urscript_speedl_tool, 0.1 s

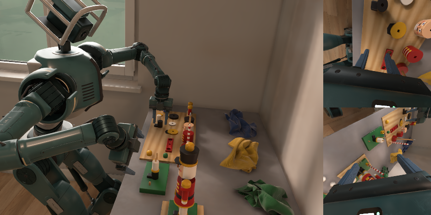R -55 523 789, 33 73 60, 18 -67 72, 110. L 27 666 1303, 0 100 -1, 99 0 -14, 46. Base. Camera 1501, 2 41 91, 100 -5 0

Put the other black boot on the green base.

speedl(in_tool([0.000, 0.000, 0.000, 0.00, 0.00, 0.00]), a=5) # right
rq_move(0) # right
speedl(in_tool([0.229, -0.026, 0.038, 0.00, 0.00, 0.00]), a=5) # left
rq_move(148) # left
set_base([0.000, 0.000, 0.00])
